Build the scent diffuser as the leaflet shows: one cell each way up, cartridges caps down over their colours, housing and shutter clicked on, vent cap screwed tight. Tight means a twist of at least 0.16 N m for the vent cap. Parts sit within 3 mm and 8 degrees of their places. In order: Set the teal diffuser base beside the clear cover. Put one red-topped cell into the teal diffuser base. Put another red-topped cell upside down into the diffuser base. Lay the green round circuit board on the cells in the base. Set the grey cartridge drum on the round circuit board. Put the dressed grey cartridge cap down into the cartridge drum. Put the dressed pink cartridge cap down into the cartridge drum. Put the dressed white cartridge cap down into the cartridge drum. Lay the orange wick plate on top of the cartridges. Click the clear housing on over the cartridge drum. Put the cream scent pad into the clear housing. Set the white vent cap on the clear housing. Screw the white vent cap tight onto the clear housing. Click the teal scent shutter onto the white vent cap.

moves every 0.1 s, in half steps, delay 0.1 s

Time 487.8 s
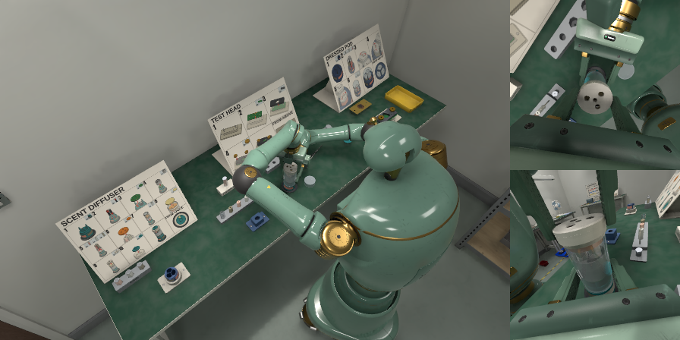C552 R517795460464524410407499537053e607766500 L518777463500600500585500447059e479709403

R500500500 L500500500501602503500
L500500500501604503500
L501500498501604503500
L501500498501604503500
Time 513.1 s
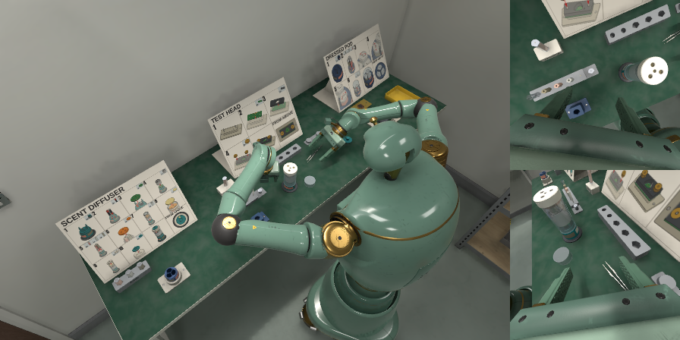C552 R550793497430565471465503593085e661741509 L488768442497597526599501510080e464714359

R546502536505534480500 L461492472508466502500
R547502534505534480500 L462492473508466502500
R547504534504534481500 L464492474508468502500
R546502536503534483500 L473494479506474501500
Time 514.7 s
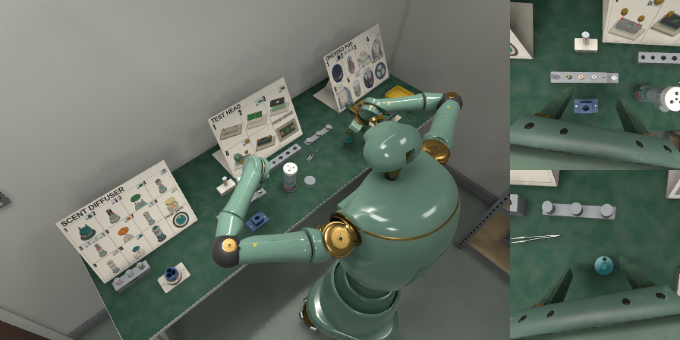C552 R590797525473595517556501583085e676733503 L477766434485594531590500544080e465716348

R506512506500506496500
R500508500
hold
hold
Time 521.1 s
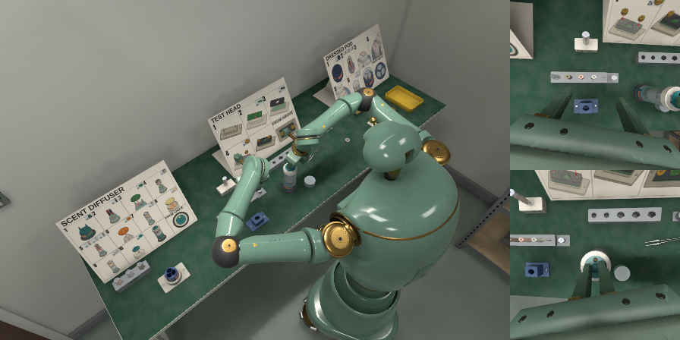C552 R518774463477596517560500580013e589717497 L477766434485594531590500544080e465716348

R500510500
hold
R500504500
R503498499
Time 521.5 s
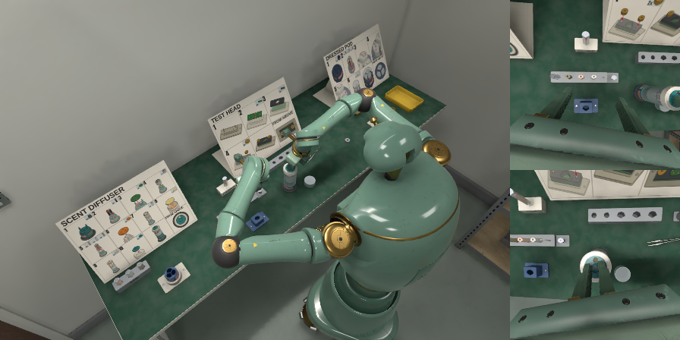C552 R518774463477596518560500580013e589718497 L477766434485594531590500544080e465716348

hold
hold
R501498498
hold
R500498500500500500527
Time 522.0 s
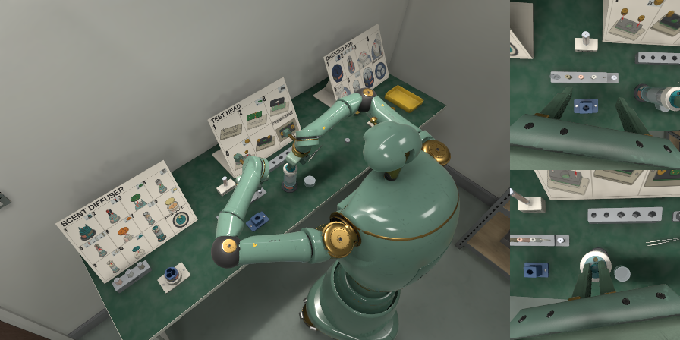C552 R518774463477596517560500580013e589717497 L477766434485594531590500544080e465716348

hold
hold
R501498498
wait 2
R503484502
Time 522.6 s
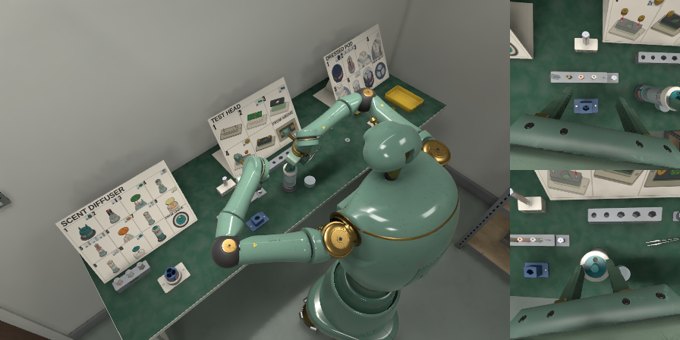C552 R518774463477596517560500580040e589717497 L477766434485594531590500544080e465716348

R508470507
R530464524
R554470543502502501500
R571480557
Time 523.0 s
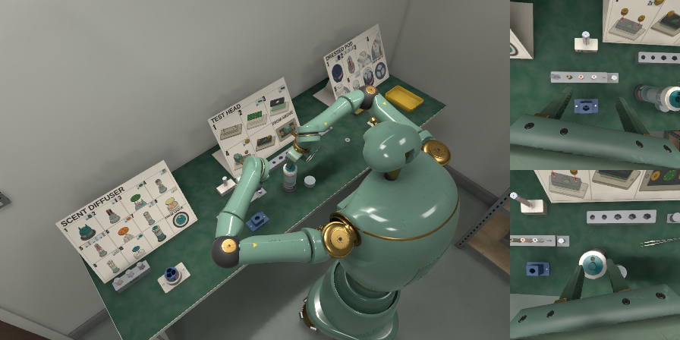C552 R522768467477596518560500580040e596713501 L476766434485594531590500544080e465716348

R577490563501502503500
R580492565
R580494565502502501500
R580494565
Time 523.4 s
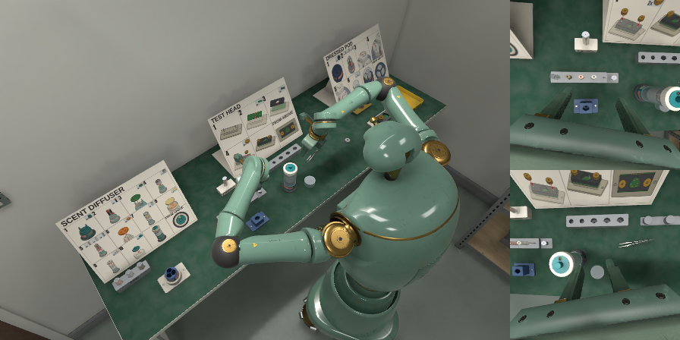C552 R538766480475595518561501579040e616713509 L477766434485594531590500544080e465716348

R580494565503502499500
R580496565
R580496565502504501500
R580496565
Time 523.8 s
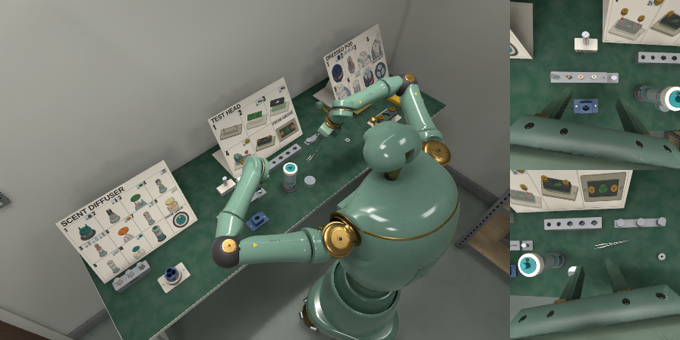C552 R554765494474595520562500578040e638715512 L477766434485594531590500544080e465716348

R580494565
R575494562503502499500
R569494556
R558496548502502501500
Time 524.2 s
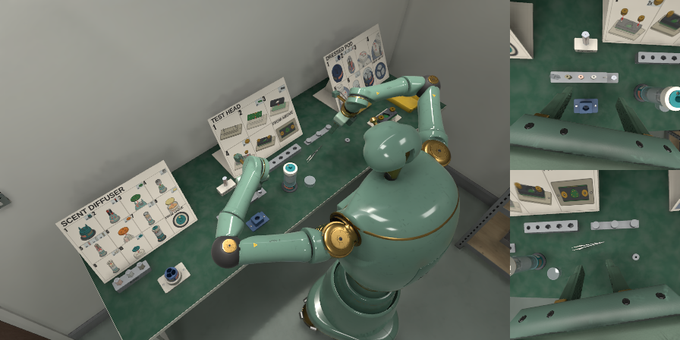C552 R570763507474594521563500577040e658718509 L477766434485594531590500544080e465716348

R544496535
R528496523
R515496514
R508498507
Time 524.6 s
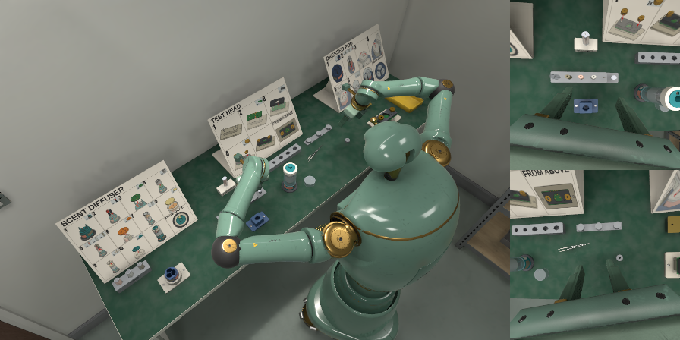C552 R578763514473594521564501577040e666720507 L477766434485594531590500544080e465716348

hold
hold
hold
hold
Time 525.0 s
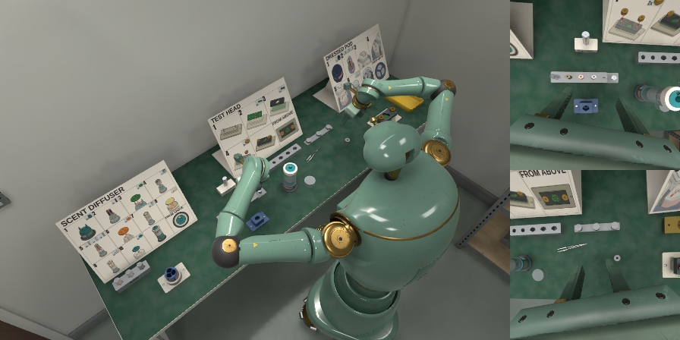C552 R579762515473594522564500577040e666720507 L477766434485594531590500544080e465716348

hold
hold
hold
hold
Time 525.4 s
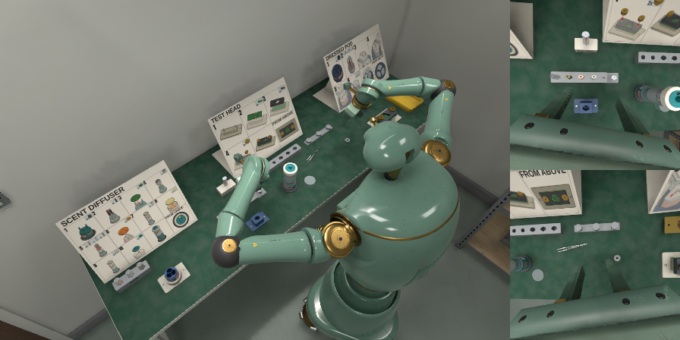C552 R579762515473594522564500577040e666720507 L477766434485594531590500544080e465716348

hold
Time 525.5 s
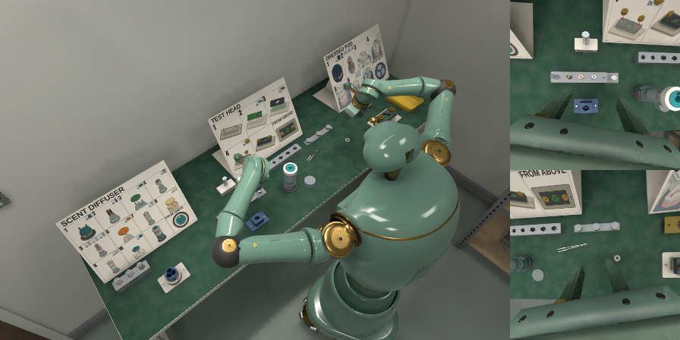C552 R579762515473594522564500577040e666720507 L477766434485594531590500544080e465716348

R501500498
done
